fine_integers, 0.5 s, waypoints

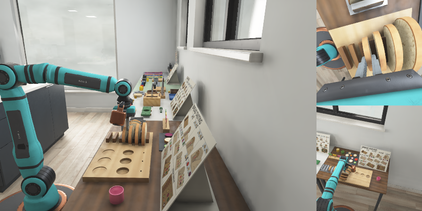R 530 -137 86, 0 0 -100, 93 -36 0, 15. Base. Camera 318 -1196 520, 34 90 -27, 94 -35 1
52974,-13659,8624,-25937,-17708,5,1498,0,0,0

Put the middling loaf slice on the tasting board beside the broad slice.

52967,-13655,8123,-25946,-17710,3,1010,1,-1,1
